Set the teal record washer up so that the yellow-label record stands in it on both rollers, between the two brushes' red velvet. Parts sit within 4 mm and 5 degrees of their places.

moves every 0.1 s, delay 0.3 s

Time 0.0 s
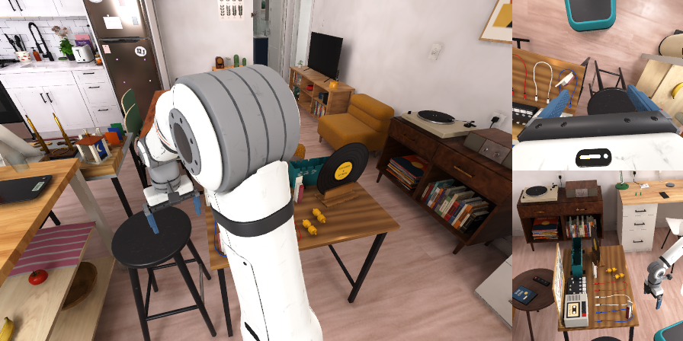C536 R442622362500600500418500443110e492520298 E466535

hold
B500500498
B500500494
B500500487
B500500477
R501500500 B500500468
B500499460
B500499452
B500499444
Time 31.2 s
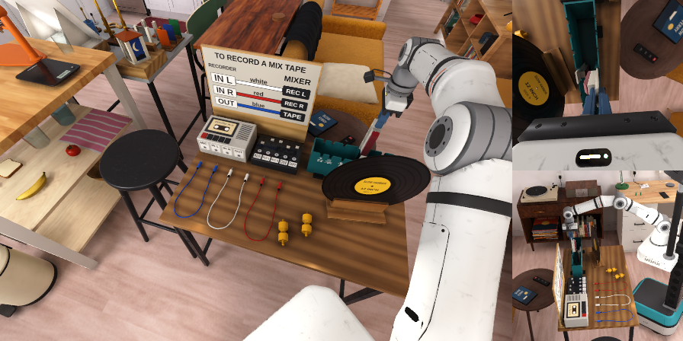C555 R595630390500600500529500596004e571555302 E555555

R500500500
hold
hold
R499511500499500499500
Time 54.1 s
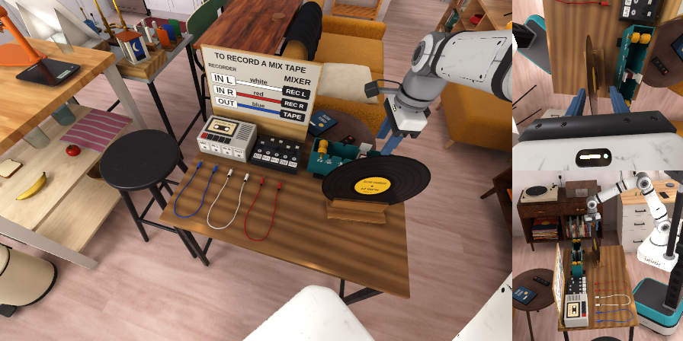C555 R579610349500600500510500599045e558520265 E555555

R505520499
R502511499
hold
hold
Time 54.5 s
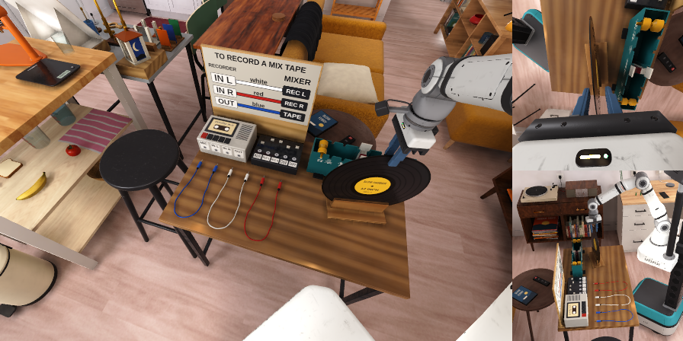C555 R586620346500600500510500599023e561521266 E555555

R500499500500500500478
hold
hold
hold
hold
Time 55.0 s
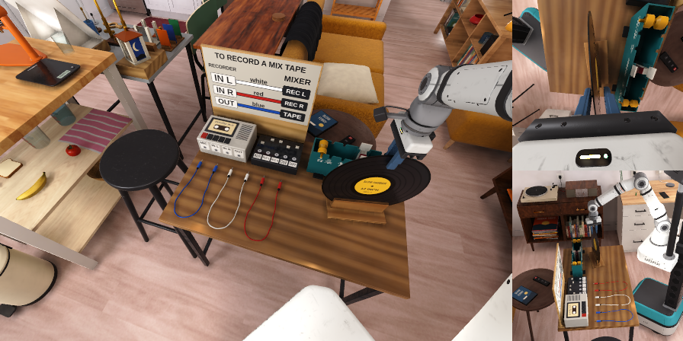C555 R586622346500600500510500599023e562521267 E555555

hold
hold
hold
R500488500
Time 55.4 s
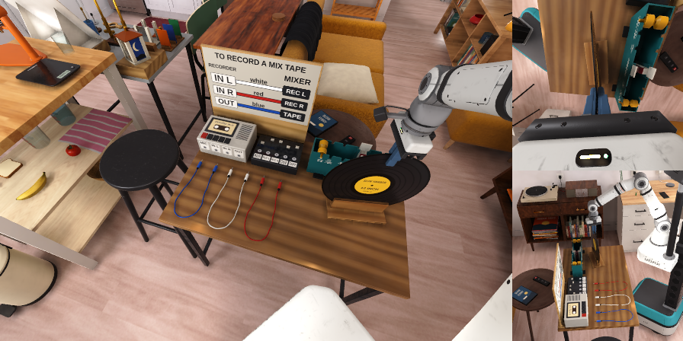C555 R586622346500600500510500599002e562521267 E555555

R500474500
R500459500
R500450501
R501444504500502500500
R502444510501504500500
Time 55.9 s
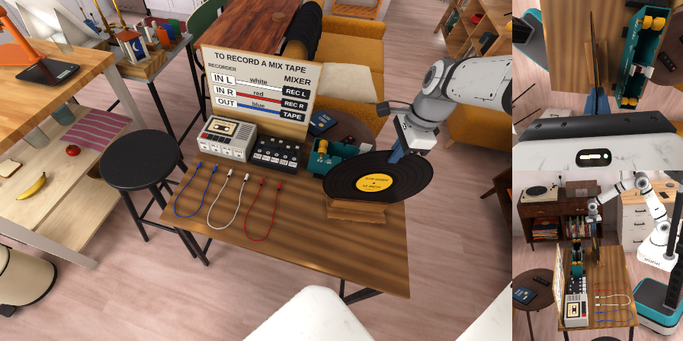C555 R586617346500600499510501599002e561520265 E555555

R504450523501505500500
R506458536500507500500
R509469548500508500500
R512481553500508500500
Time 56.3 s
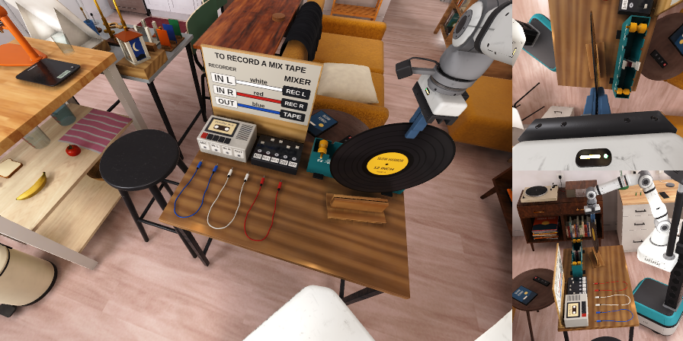C555 R587594348500600500513500599002e560518261 E555555

R512498553501507500500
R510513549501505499500
R506524536
R502529522500501500500
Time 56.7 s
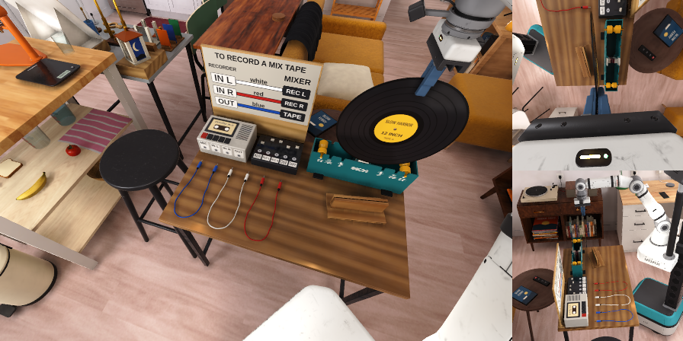C555 R591579366499600499524501597002e565529278 E555555

R500522509
R500513502
R500505499
R500501499
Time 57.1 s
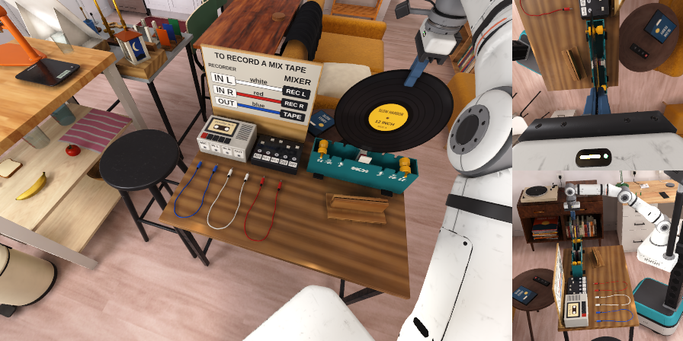C555 R593588382500600499529501596002e568544294 E555555

hold
hold
R500507499
R500514498
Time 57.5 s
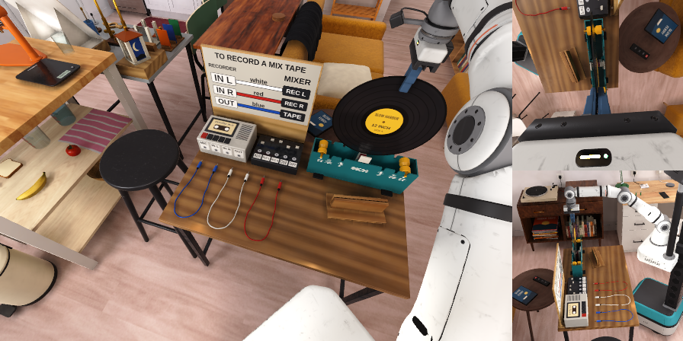C555 R593592383500600500529500596002e568544294 E555555

R500518498
R500518498
R500522499
R500526499
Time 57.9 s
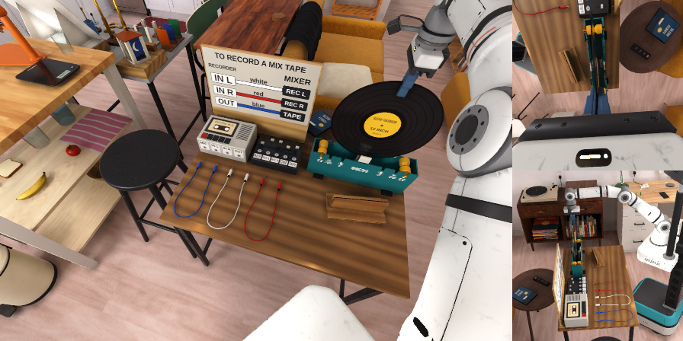C555 R593595383500600500529500596002e568544294 E555555

R500529500
R500528500
R500524499
R499517499
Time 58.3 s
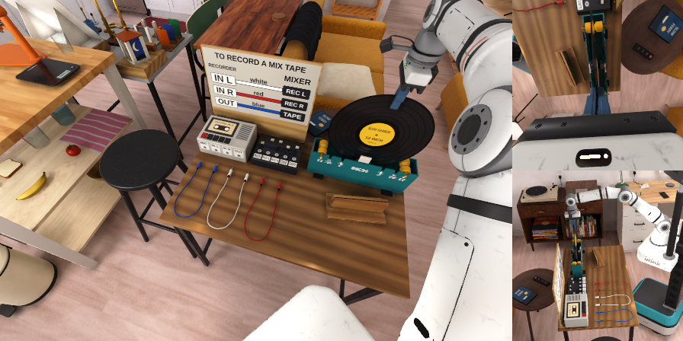C555 R593607382500600500529500596002e568543293 E555555

R499512499
R500509500
R500504500
hold
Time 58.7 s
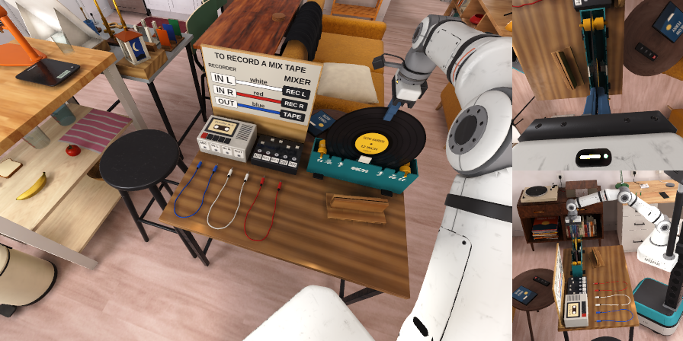C555 R593616382500600500529500596002e568544294 E555555

hold
hold
R500500499500500500520
hold
hold
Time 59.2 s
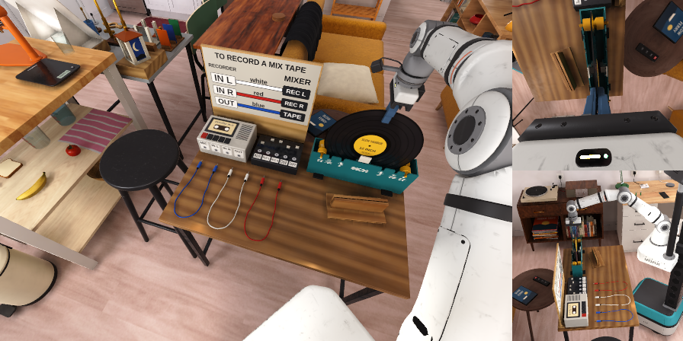C555 R593618383500600500529500596002e569544294 E555555

hold
hold
R500500500
hold
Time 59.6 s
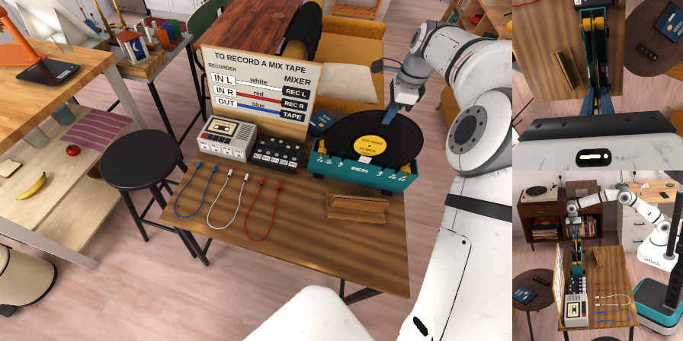C555 R593618382499600500529500596015e569544294 E555555

hold
R500487500
R500474499
R499464496
R497462491500500500522
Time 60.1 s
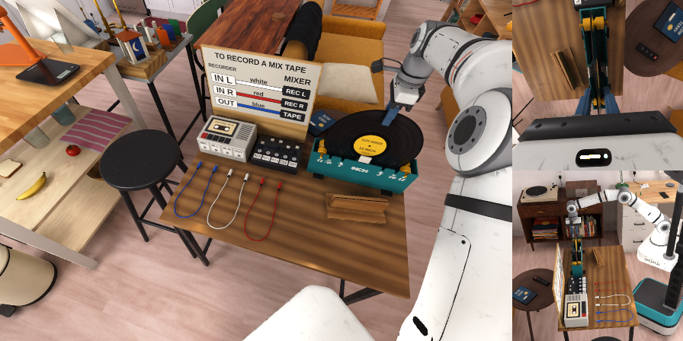C555 R593618382499600500529500596022e569544294 E555555

R493467479
R490477468
R491485469
R494492478
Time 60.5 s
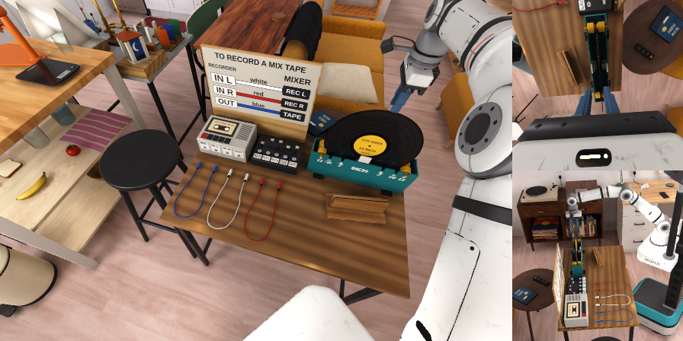C555 R593603379500600500529500596022e568541291 E555555

R497497490
R499499497
hold
hold
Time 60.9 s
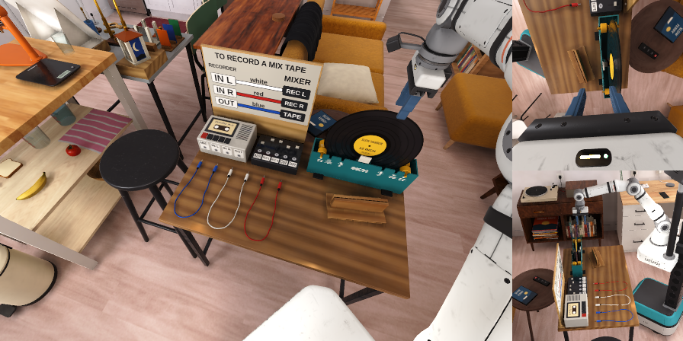C555 R589597368500600500529500596044e564530280 E555555

hold
hold
hold
hold
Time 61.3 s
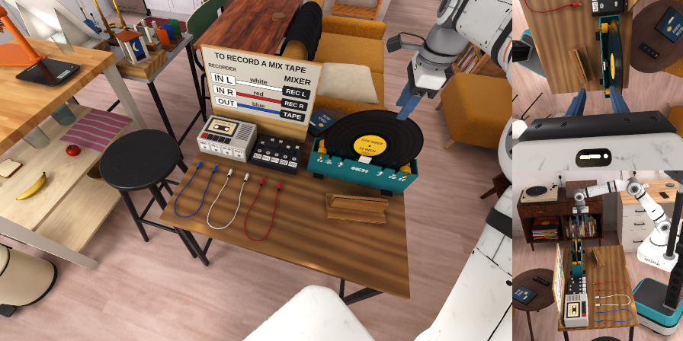C555 R589597368500600500529500596044e564529279 E555555

hold
hold
hold
hold
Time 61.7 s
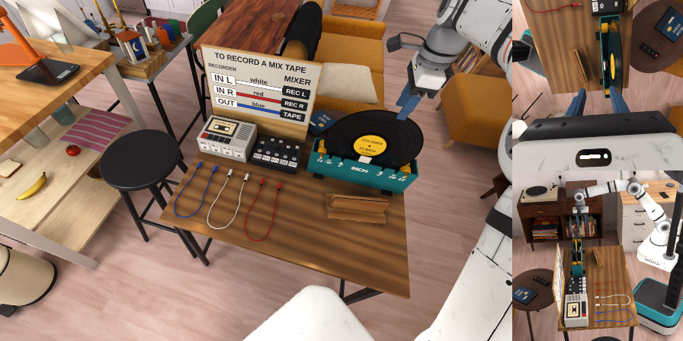C555 R589597368500600500529500596044e564529279 E555555

done
